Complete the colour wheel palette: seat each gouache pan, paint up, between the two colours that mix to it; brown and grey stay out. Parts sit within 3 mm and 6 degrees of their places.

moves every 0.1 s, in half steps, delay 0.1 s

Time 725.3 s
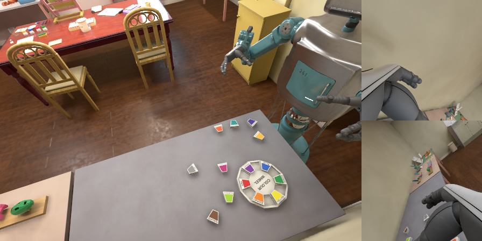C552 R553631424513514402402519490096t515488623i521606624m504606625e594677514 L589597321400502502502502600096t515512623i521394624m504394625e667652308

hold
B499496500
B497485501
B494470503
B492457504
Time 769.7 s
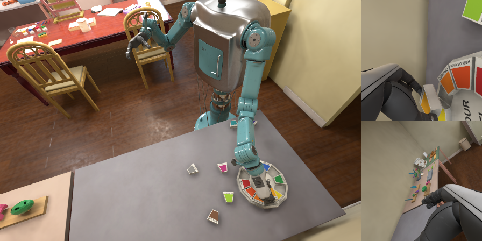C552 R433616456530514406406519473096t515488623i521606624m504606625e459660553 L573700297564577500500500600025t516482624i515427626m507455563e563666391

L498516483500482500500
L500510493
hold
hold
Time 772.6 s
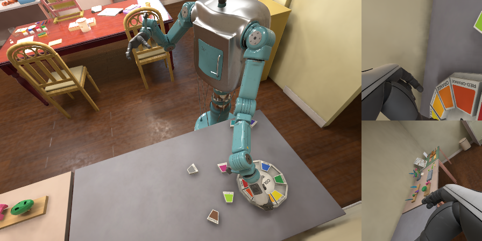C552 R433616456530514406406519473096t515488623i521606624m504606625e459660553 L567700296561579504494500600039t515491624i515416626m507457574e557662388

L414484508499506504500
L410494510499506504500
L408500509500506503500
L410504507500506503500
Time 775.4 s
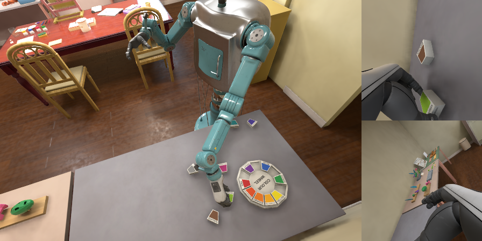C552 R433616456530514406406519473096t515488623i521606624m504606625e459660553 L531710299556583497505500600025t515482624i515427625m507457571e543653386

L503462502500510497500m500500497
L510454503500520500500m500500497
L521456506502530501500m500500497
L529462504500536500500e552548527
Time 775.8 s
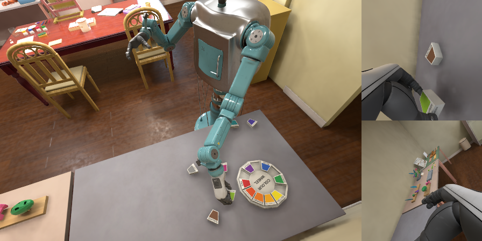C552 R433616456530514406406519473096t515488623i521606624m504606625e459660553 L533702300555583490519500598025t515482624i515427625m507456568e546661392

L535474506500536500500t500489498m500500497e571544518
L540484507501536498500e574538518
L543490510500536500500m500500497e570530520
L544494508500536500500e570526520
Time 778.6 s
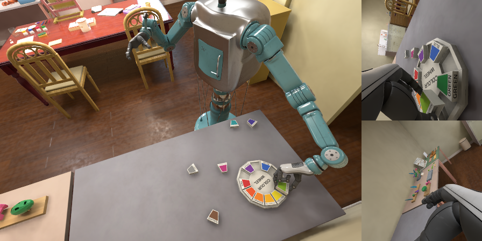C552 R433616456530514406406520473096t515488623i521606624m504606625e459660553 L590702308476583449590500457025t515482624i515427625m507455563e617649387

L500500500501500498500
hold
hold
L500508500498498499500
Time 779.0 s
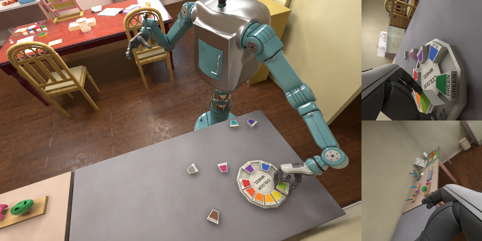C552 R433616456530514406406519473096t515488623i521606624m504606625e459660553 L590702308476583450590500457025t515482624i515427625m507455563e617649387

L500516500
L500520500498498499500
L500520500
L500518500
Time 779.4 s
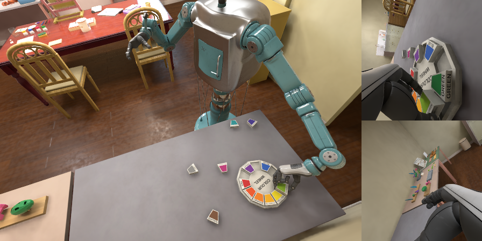C552 R433616456530514406406519473096t515488623i521606624m504606625e459660553 L590706308478583448591498458025t515482624i515427625m507455563e616650387

L500516500
L500514500
L500512500t500492499i501508499
L500508500t500497500i500503500
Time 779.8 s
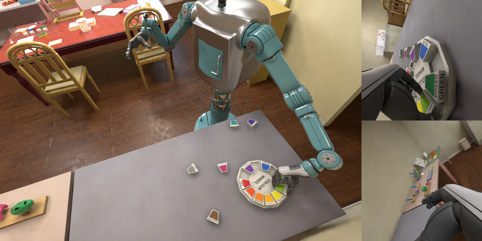C552 R433616456530514406406519473096t515488623i521606624m504606625e459660553 L590709308478583449591498458025t515482624i515427625m507455563e614650386

L500504500t500501500i500499500
Lt500501500i500499500
Lt500502500i500498500
Lt500502500i500498500
Lt500505500i500494500m500500502
Lt500504500m500501506
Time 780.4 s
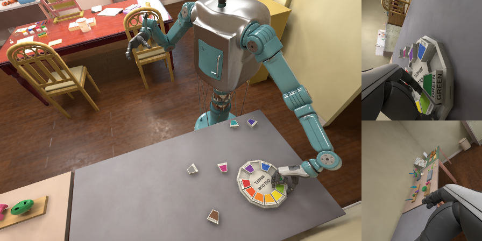C552 R433616456530514406406519473096t515488623i521606624m504606625e459660553 L590710308478583448591498458030t515485624i515424625m507455563e614651386

Lm500502507
L500498500i500498500m500501507
L500490500t500503500i500496500m500500505
L500478503500502500500t500502500i500498500m500499504
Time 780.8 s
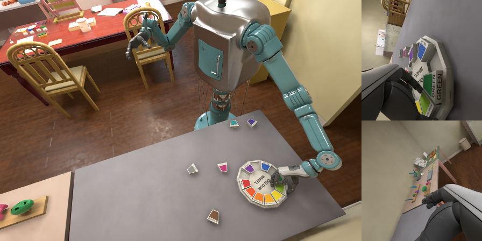C552 R433616456530514406406519473096t515488623i521606624m504606625e459660553 L590709308478583448591498458035t515488624i515419625m507457571e614650387

L498464513500508500500t500502500i500498500
L494458525500516500500
L489460544499524502500
L486468562499528502500
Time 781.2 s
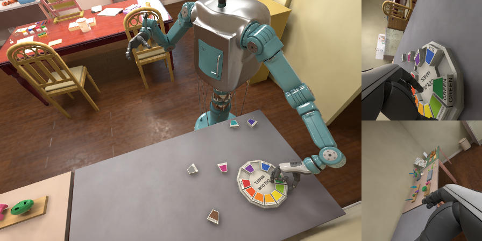C552 R433616456530514406406519473096t515488623i521606624m504606625e459660553 L589702312474583450587498451039t515490624i515416625m507456574e619650391

L481478578499530502500
L477486590499530502500
L476494595499530504500
L476496595499530504500e524510555
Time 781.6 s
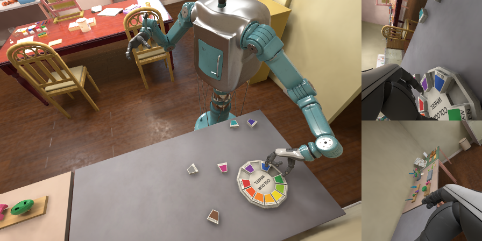C552 R433616456530514406406519473096t515488623i521606624m504606625e459660553 L584697330463582456574498433039t515490624i515416625m507456574e625653403

L474498595500530503500
L474500595500530503500
L475502594500530503500
L475502594500530503500
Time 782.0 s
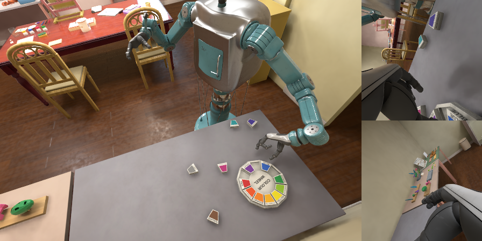C552 R433616456530514406406519473096t515488623i521606624m504606625e459660553 L578697351452581465558499419039t515490624i515416625m507456574e629655414

L474500595500530503500
L475500596500530503500
L475502594500530503500
L475504594502530504500
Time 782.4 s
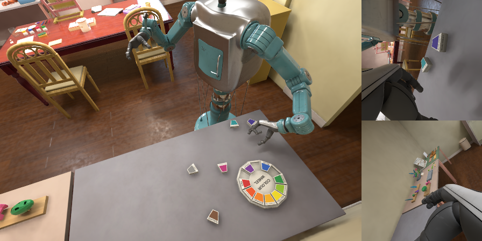C552 R433616456530514406406520473096t515488623i521606624m504606625e459660553 L572697372445580476539499408039t515490624i515416625m507456574e631655425

L475508594502530504500
L476510592500530503500
L477514580500530503500
L481518568500528503500
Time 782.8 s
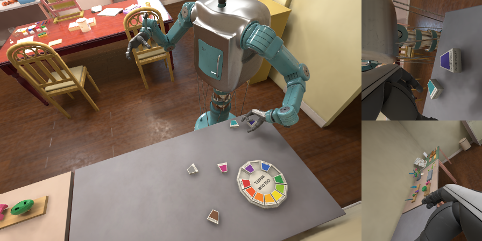C552 R433616456530514406406519473096t515488623i521606624m504606625e459660553 L567698392439578489517499402039t515490624i515416625m507456574e632655433

L487520548502522501500
L492518527502516501500
L496510512
hold
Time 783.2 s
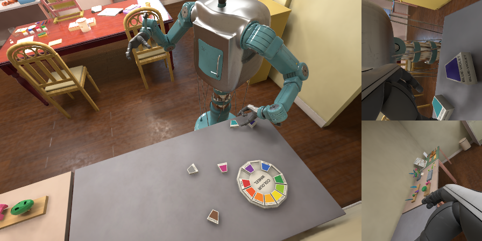C552 R433616456530514406406519473096t515488623i521606624m504606625e459660553 L564702402437578499503500400039t515490624i515416625m507456574e632655433

hold
hold
L493512500
L484522498
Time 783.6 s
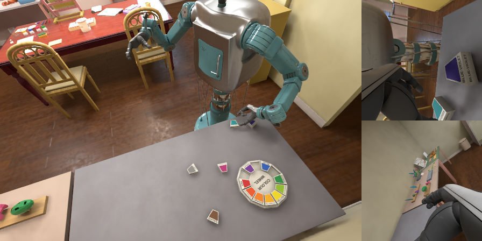C552 R433616456530514406406519473096t515488623i521606624m504606625e459660553 L563703402437578499503500400039t515490624i515416625m507456574e632656433

L477530498
L474532498
L478528499
L484520501t500497500i500503500
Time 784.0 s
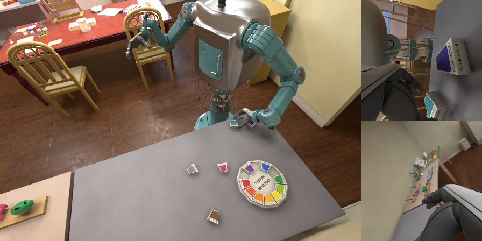C552 R433616456530514406406520473096t515488623i521606624m504606625e459660553 L558710401437578499502500400039t515490624i515416625m507456574e628659431

L490512500t500491500i500509500
L494506501t500488500i500512500
Lt500489500i500512500
Lt500490500i500505500
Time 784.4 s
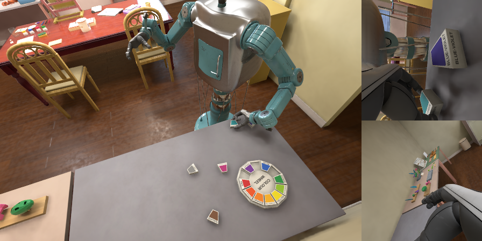C552 R433616456530514406406519473096t515488623i521606624m504606625e459660553 L557712402437578499502500400025t515482625i514426626m507456574e627660431

Lt501500499i501503499
Lt501496499i501508499m500500498
L500498500t501493498i502512498m500500497
L500488500t500491498i501510498m500500497
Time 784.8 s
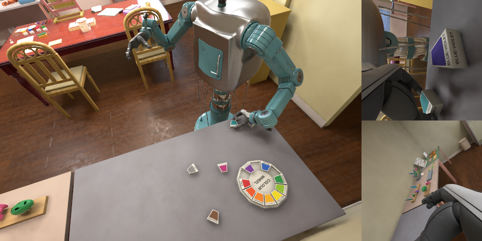C552 R433616456530514406406519473096t515488623i521606624m504606625e459660553 L557711402437578499503500400025t515482624i515427625m507456572e627660431

L500474497t500488498i501511498m500500497
L502460494500490500500t501488498m500500497
L506452489500478500500m500500497
L509456482500470500500m500500497
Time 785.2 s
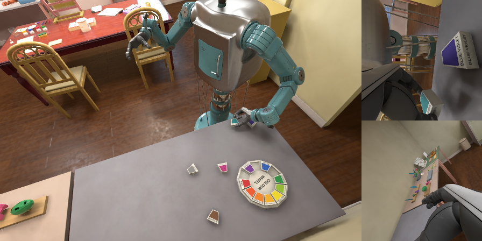C552 R433616456530514406406519473096t515488623i521606624m504606625e459660553 L557704400438578494510500401025t515482624i515427625m507456569e629658433

L513464472500466500500
L515474464499462502500m500500497
L517484458499462502500
L519492454500462500500m500500497
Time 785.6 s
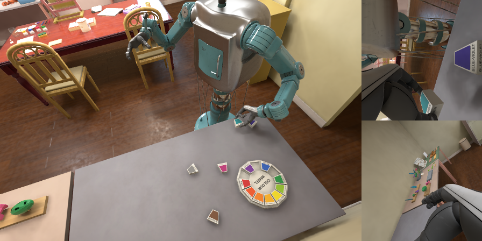C552 R433616456530514406406519473096t515488623i521606624m504606625e459660553 L561698392441578477537500407025t515482624i515427625m507456565e630657439

L519496454500462500500e489508522
L518498453500462500500
L518498453500462500500m500499499
L518500453500462500500
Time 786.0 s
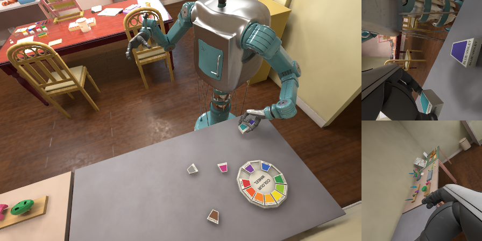C552 R433616456530514406406520473096t515488623i521606624m504606625e459660553 L565697381450578462561500421025t515482624i515427625m507456563e628659443

L518500453498462499500e500498510
L518500453498462499500e508490506
L518500453499462502500e502496507
L518500453499462502500e499500504
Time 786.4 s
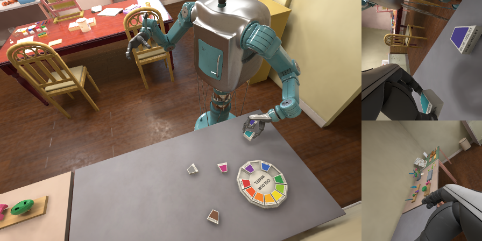C552 R433616456530514406406519473096t515488623i521606624m504606625e459660553 L570697370463578449581500442025t515482624i515427625m507455563e628658444

L516500452500462500500e507494500
L518500453500464500500e504496498
L518500453500464500500
L516498452498462499500
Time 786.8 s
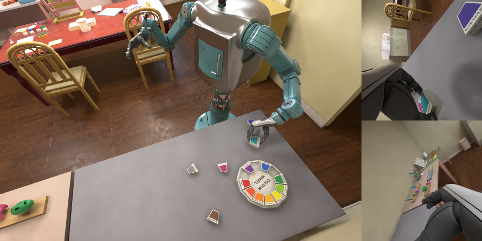C552 R433616456530514406406519473096t515488623i521606624m504606625e459660553 L574697360479578441594500466025t515482624i515427625m507455563e628658444

L516498452498462499500
L516500452500462500500e497504490
L517500450500462500500e501502486
L516500452498462499500
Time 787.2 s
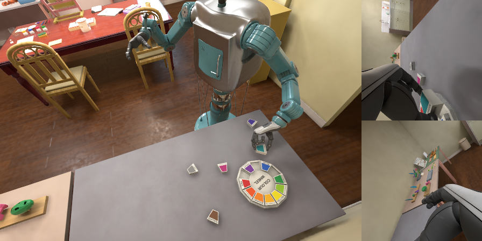C552 R433616456530514406406519473096t515488623i521606624m504606625e459660553 L578697349497578437600500494025t515482624i515427625m507455563e627660442

L516500452498462499500
L514500451500462500500
L516502449500462500500
L517506450500462500500
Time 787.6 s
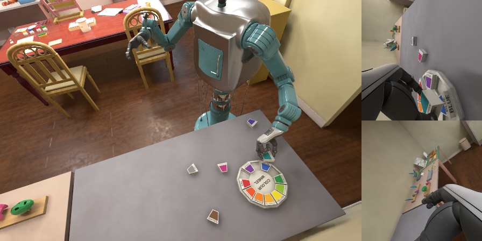C552 R433616456530514406406519473096t515488623i521606624m504606625e459660553 L583697338515578439597500523025t515482624i515427625m507455563e620666438

L516510452500462500500e468522476
L512514457500462500500e464524478
L512518464498464499500e460524483
L508520473498472499500e468518489
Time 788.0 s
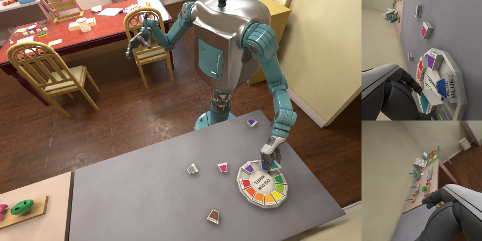C552 R433616456530514406406520473096t515488623i521606624m504606625e459660553 L586700329531578445587500549025t515482624i515427625m507455563e612671433

L505516484500480500500e482510491
L503508492
hold
L500500500498500499500
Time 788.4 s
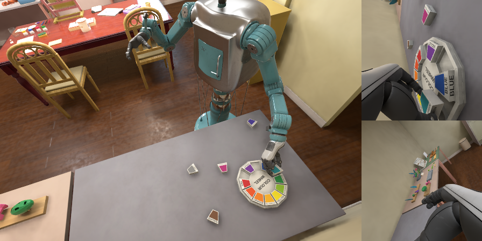C552 R433616456530514406406519473096t515488623i521606624m504606625e459660553 L587703327536578448582500557025t515482624i515427625m507455563e610672431

hold
hold
L500506500e509496502
L502514501500502503500e516492502
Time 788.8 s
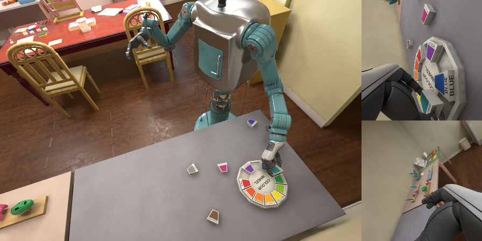C552 R433616456530514406406519473096t515488623i521606624m504606625e459660553 L587703327536577448582500557025t515482624i515427625m507455563e610672432

L503518502e517490500
L502520501e514492501
L500518500
L500516500
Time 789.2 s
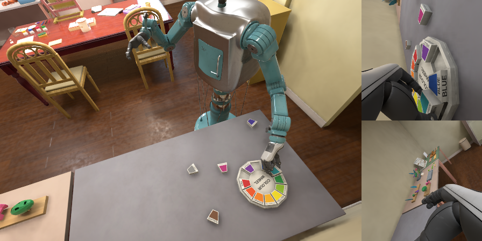C552 R433616456530514406406519473096t515488623i521606624m504606625e459660553 L588707327535578448583501556025t515482624i515427625m507455563e613671432

L500512500
L500512500t500491499i501509498
L500508500t500497500i500503500
L500504500t500501500i500499500
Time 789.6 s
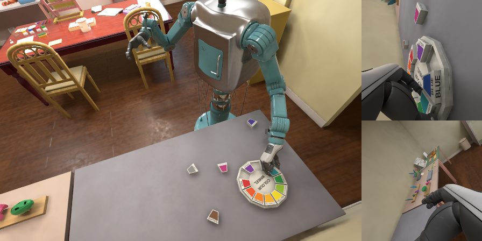C552 R433616456530514406406520473096t515488623i521606624m504606625e459660553 L588710327535578448583501556026t515483624i515427625m507455563e612671432

Lt500501500i500498500
Lt500502500i500498500
Lt500502500i500498500
Lt500505500i500494500m500500502
Lt500504500m500501506
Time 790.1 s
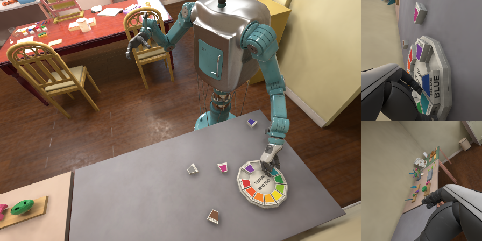C552 R433616456530514406406519473096t515488623i521606624m504606625e459660553 L588710327535578448583501556030t515485624i515424625m507455563e612671432

Lt500502500m500502507
Lm500501507
L500490500t500503500i500496500m499500505
L500478503t500502500i500497500m499499504
